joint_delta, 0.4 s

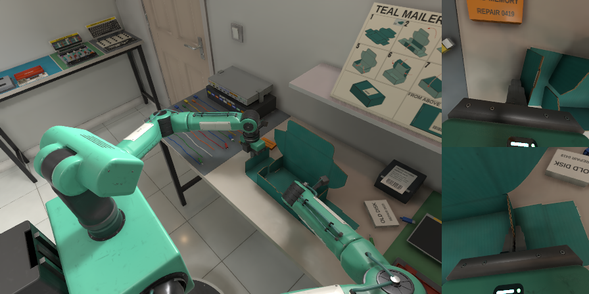R joints 93 32 -111 105 48 -64 88, 665 -117 20, 60 0 -80, 1 -100 0, 3. L joints 72 39 -74 89 81 -89 49, 645 200 21, 0 -12 -99, 2 -99 12, 0. Torso joints 591. Base. Camera 116 -423 895, 37 62 -69, 80 -59 -10

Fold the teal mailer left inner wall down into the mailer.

R495496496496494500503497 L515465470489459461528501 B500500500
